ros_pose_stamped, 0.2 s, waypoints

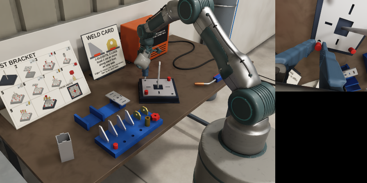R 690 27 905, 0 0 -100, -87 49 0, 18. Base. Camera -409 708 1640, 72 -42 -55, -49 -87 1
pose: {position: {x: 0.6903, y: 0.0271, z: 0.9045}, orientation: {x: 0.503, y: -0.864, z: 0.001, w: 0.001}}
gripper: {position: 0.0179}
base: {forward: 0.0000, left: 0.0000, turn_left: 0.000}

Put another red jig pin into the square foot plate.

pose: {position: {x: 0.6894, y: 0.0284, z: 0.9018}, orientation: {x: 0.503, y: -0.864, z: 0.002, w: 0.000}}
gripper: {position: 0.0000}
base: {forward: -0.0003, left: 0.0000, turn_left: 0.000}
